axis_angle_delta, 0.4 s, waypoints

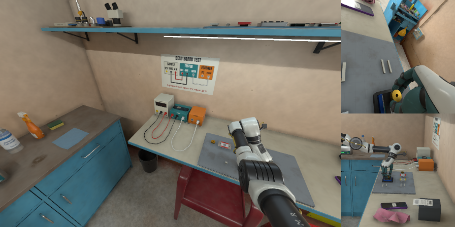R 504 -429 51, 0 0 -100, -88 -47 0, 19, tips 14 29 124, 24 62 125, 7 63 125, -10 43 56, -22 42 51. Base. Camera 86 0 653, 82 3 -57, 4 -100 0

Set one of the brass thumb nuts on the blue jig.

position: 0.1 0.1 -0.1; rotation: 0.00 -0.01 1.00 17.0; gripper: 2.5; thumb: 0.0 -0.4 0.0; index: 0.0 0.4 0.0; middle: 0.0 0.4 0.0; ring: 0.0 0.0 0.0; little: 0.1 -0.1 0.0
base: 0.0 0.0 0.0
